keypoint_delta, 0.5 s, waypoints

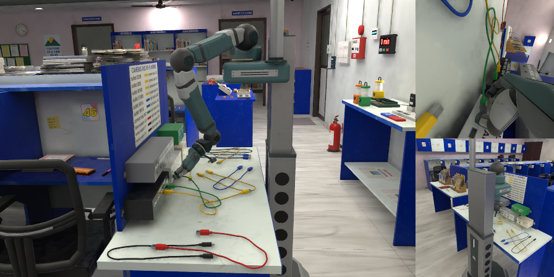R -155 501 1359, -77 63 12, -13 3 -99, 3, tips 18 34 106, 18 60 110, 6 45 63. Base. Camera 546, -1 24 97, 100 3 0

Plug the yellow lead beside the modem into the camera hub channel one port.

R500500499501500510498500494t500494500i500505498m500498508 B500500499
